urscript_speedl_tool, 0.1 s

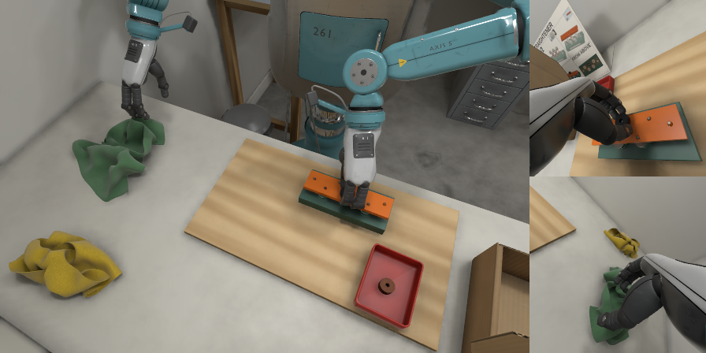R -272 463 524, -1 100 1, -46 1 -89, 60, tips 15 9 125, 21 84 125, 4 84 126. L 136 514 311, 0 100 0, -1 0 100, 20, tips 18 -30 124, 23 -65 124, 6 -66 124. Base. Camera 592, -4 83 56, 100 5 0

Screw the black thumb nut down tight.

speedl(in_tool([0.000, 0.000, 0.000, 0.00, 0.00, 0.00]), a=5) # right
rq_move(93) # right
set_thumb([0.000, 0.000, 0.000]) # right
set_index([0.000, 0.000, 0.000]) # right
set_middle([0.000, 0.000, 0.000]) # right
speedl(in_tool([-0.004, 0.004, -0.003, 0.00, -0.02, 2.02]), a=5) # left
rq_move(241) # left
set_thumb([0.000, 0.000, 0.000]) # left
set_index([0.000, 0.000, 0.000]) # left
set_middle([0.000, 0.000, 0.000]) # left
set_base([0.000, 0.000, 0.00])
